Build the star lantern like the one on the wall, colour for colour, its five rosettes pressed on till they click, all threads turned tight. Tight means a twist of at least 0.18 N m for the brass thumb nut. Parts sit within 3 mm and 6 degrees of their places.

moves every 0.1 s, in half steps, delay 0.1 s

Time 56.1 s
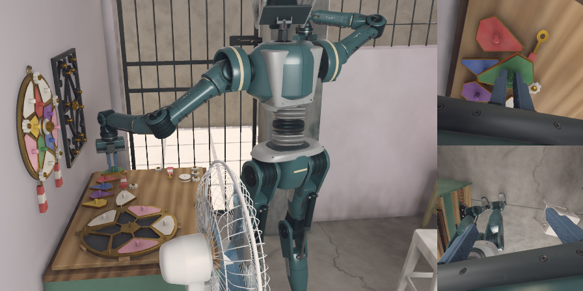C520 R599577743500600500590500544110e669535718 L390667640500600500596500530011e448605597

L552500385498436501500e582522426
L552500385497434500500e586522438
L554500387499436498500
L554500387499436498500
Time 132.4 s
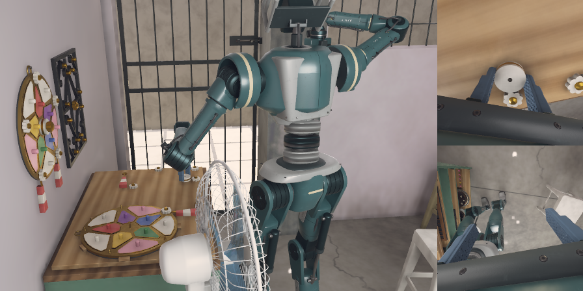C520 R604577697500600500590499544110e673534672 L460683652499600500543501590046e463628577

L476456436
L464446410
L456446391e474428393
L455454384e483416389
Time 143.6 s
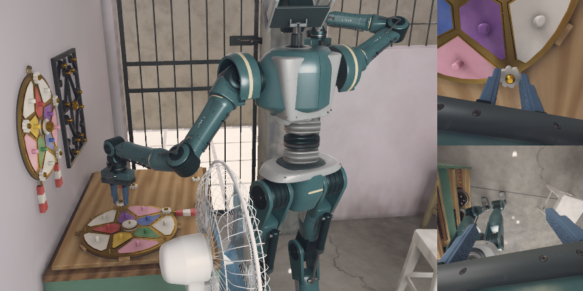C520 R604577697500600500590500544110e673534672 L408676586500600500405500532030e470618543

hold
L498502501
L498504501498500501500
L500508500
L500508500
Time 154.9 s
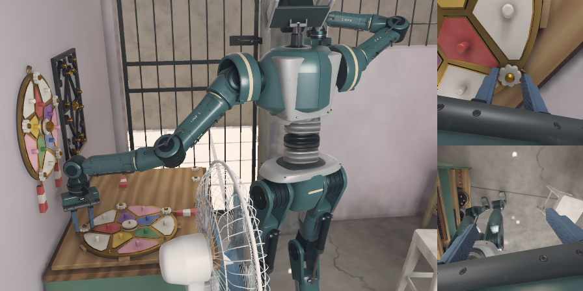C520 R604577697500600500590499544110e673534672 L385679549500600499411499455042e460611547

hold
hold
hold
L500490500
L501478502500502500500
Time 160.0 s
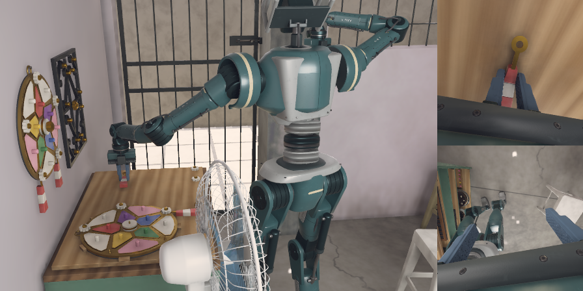C520 R604577697500600500590500544110e673534672 L397682647499600500599501514019e446610592

L549454418500468500500
L555458406499466498500
L556468407499466498500e496440382
L552482415500468497500
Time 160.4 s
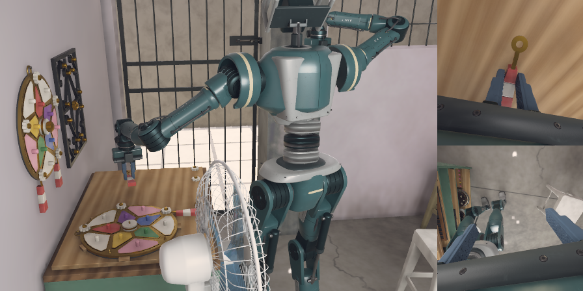C520 R604577697500600500590500544110e673534672 L406673631498600500594501534019e445606568

L546492424500470497500
L542498432499472498500e516460434
L544500431499472498500e544504431
L550502416499470498500e576538420
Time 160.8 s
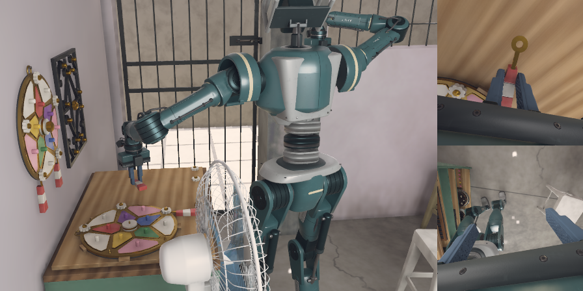C520 R604577697500600500590499544110e673534672 L418670614499600500583501556019e446593549

L554502404499466498500e595542416
L558500396498462501500e602526416
L560500392498460501500e614518422
L562500391498458501500e640538438
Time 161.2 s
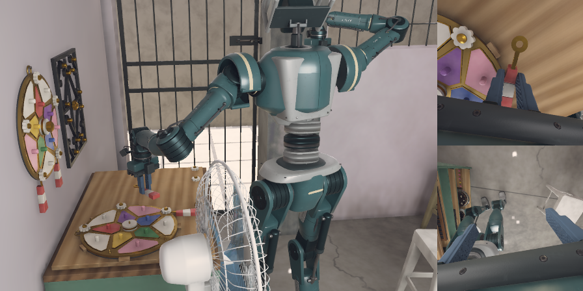C520 R604577697500600500590500544110e673534672 L429671596499600501568500573019e466600531

L564500391499458498500e663558463
L566502393499460498500e664552484
L567502395499460498500e658534499
L565504396498460501500e649524515
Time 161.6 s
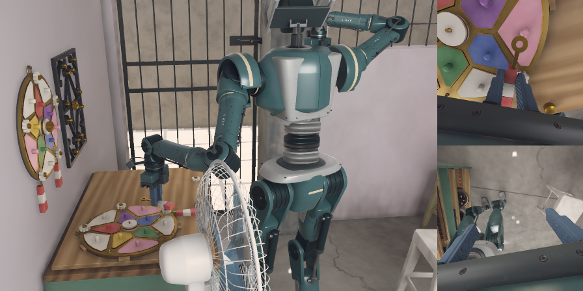C520 R604577697500600500590499544110e673534672 L444670569499600501538500592019e499610522

L565508396500460500500e638522530
L565516396499460498500e623516539
L563524400499462498500e601510543
L555528416499468498500e575500532
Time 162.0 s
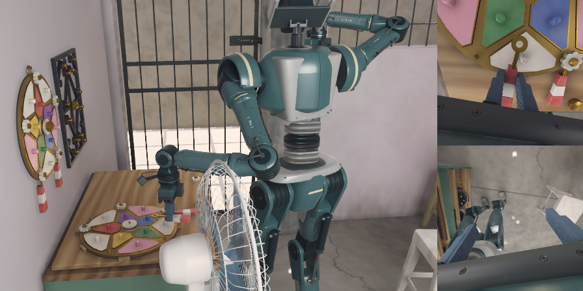C520 R604577697500600500590500544110e673534672 L457672549499600500513500599019e529614527

L542528435500474500500
L525524462498484501500
L508516484
L500508497
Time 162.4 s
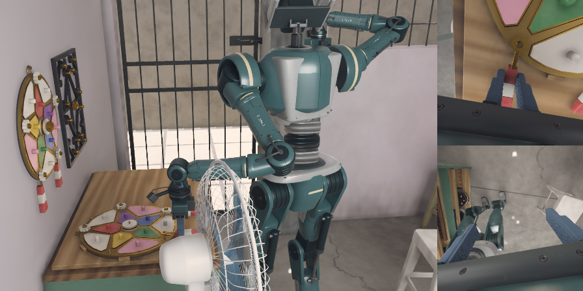C520 R604577697500600500590500544110e673534672 L466678534499600500493500600019e541613532

hold
hold
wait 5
L500502503500498497500
L501506502
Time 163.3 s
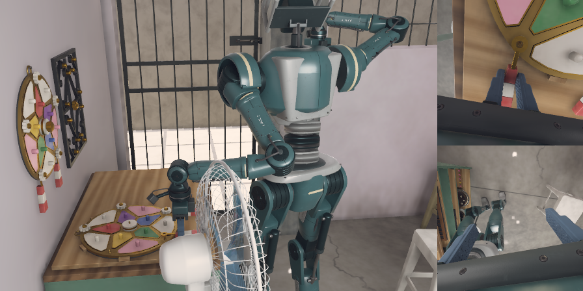C520 R604577697500600500590499544110e673534672 L466679534499600499493501600019e541614532

L501510502502500499500
L500512500
L500508500
L500504500
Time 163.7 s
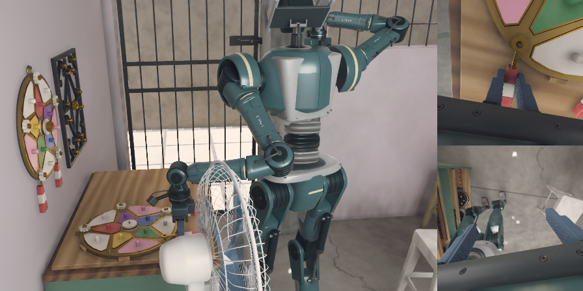C520 R604577697500600500590500544110e673534672 L466681535500600500492500600019e541614533

hold
hold
L502502499
L502504499
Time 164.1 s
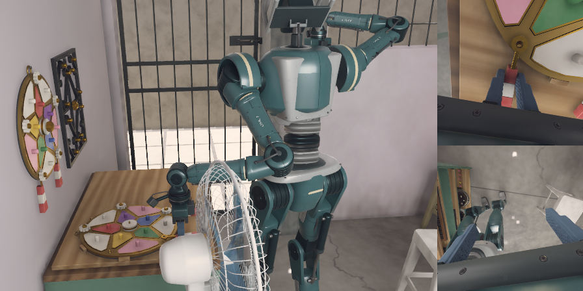C520 R604577697500600500590500544110e673534672 L466681535500600500492500600019e541614533

L502508499
L500512500
hold
hold
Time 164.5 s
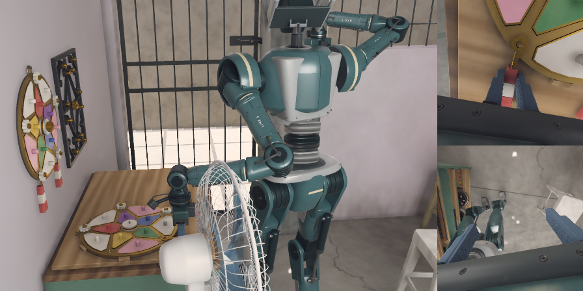C520 R604577697500600500590499544110e673534672 L466683534500600500492500600019e541615533

L500500500
hold
L500500500500500500512
hold
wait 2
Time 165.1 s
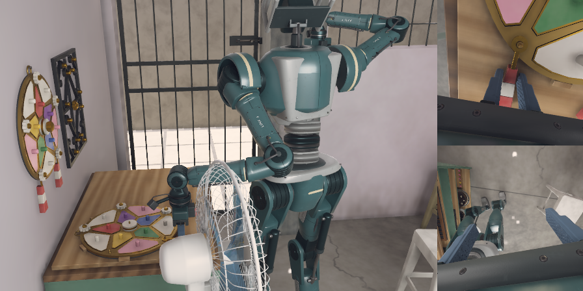C520 R604577697500600500590499544110e673534672 L466683534500600500492500600028e541615533

hold
hold
L500488500
L501476502
L503462515
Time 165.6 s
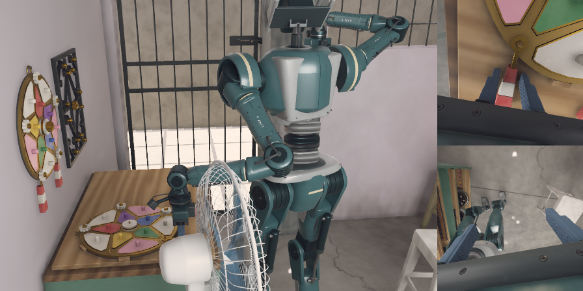C520 R604577697500600500590499544110e673534672 L466682534500600500492500600031e541615533

L508454534500502500500
L513458565500506500500
L518470593500510500511e510514520
L520486612500510500500e504522522
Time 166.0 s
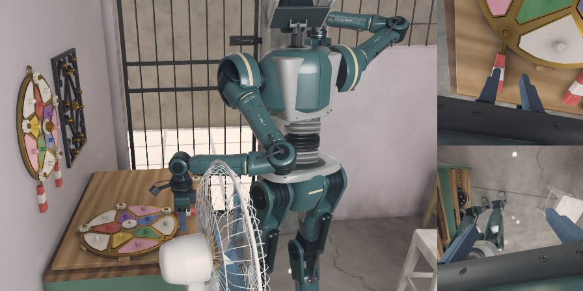C520 R604577697500600500590499544110e673534672 L468673542500600500494500600031e543613533

L521496618500510500500e491516509
L524504621500510500500e483520510
L524510621502510499500e469524505
L522516615502510499500e465532513
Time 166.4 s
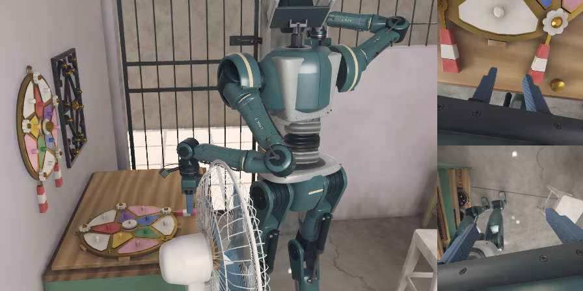C520 R604577697500600500590499544110e673534672 L472672564499600499501501600042e542617536

L519520605500510500500e461536518
L515516578e460526507
L510512547502504499500e463510493
L505508521e479502491
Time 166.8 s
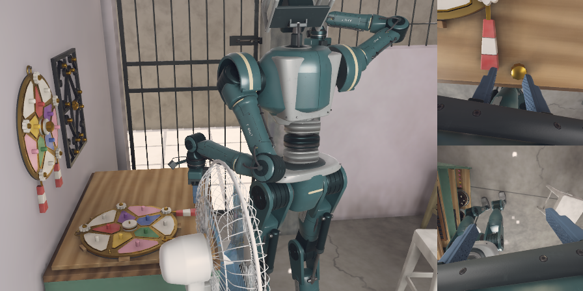C520 R604577697500600500590499544110e673534672 L477675588499600499509501600042e533624539

hold
L500500500
hold
L500502500
L500512500
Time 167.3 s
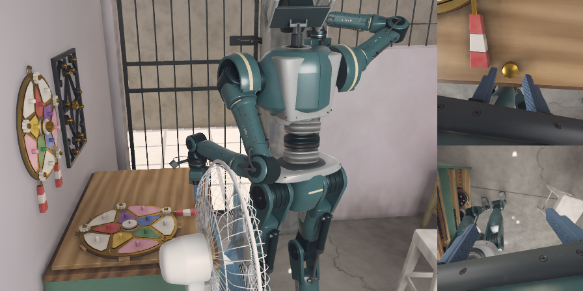C520 R604577697500600500590500544110e673534672 L478676592500600500510500600042e530624538

L498524501
L498528501
L500528500
L500520500
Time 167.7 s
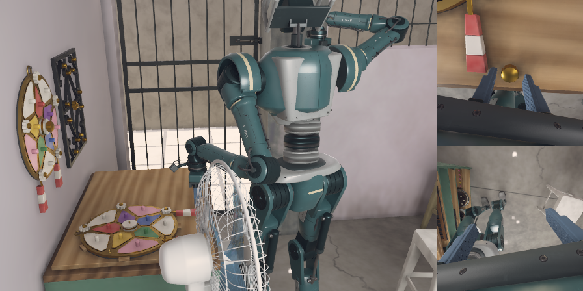C520 R604577697500600500590500544110e673534672 L477680592500600500510500600042e530625538

L500510500
hold
hold
L500500500501500502460
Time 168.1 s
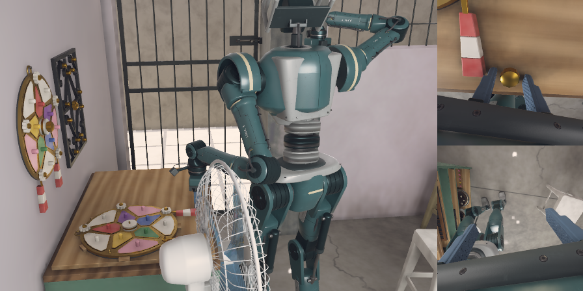C520 R604577697500600500590499544110e673534672 L477683592500600500510500600042e530625538

L500500500501500502460
L500500500500500500460
L500500500500500500467
hold
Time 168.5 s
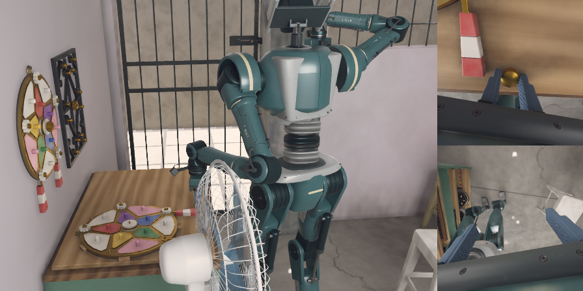C520 R604577697500600500590499544110e673534672 L477683592499600500510500600027e531624538

hold
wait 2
L498488497500498500500
L493472493500492500500
L474456482500472500500e479498488
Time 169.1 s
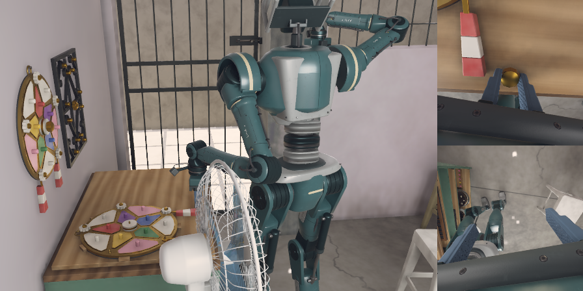C520 R604577697500600500590499544110e673534672 L477682592499600500509500600027e531624538

L454446467499450498500e460496479
L433446452499428498500e444490471
L419452443500414500500e440486469
L415470438500408500500e444488474
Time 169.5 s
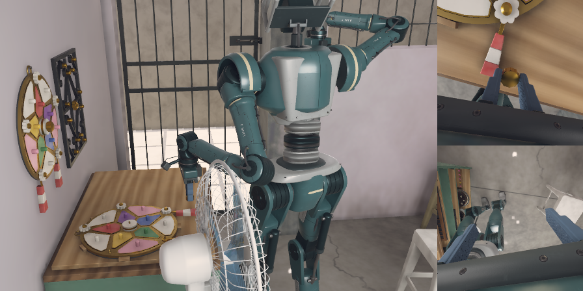C520 R604577697500600500590500544110e673534672 L468672585500600500474500597027e523623534

L414488436500406500500e451492484
L413498438500404500500e454498494
L413500438498404501500e453500500
L413506438498404501500e450500499
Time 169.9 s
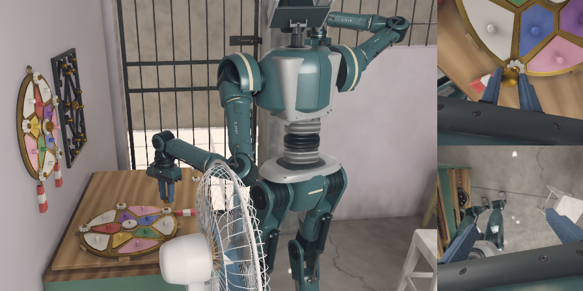C520 R604577697500600500590500544110e673534672 L449668572500600500418500557027e512621531

L414512439498406501500e450504506
L418518441498410501500e449498505
L427520447498420501500e453498507
L446518460498440501500e467506512
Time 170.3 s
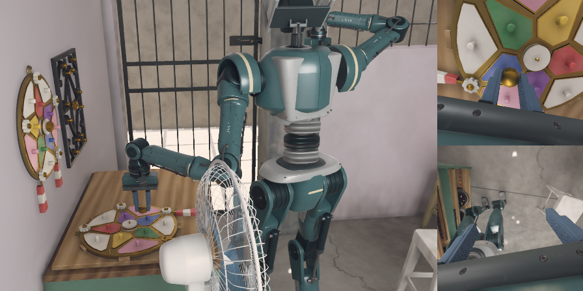C520 R604577697500600500590500544110e673534672 L430670558500600499401500489027e501621531

L467514475498462501500
L486506488498484501500
hold
L500500500
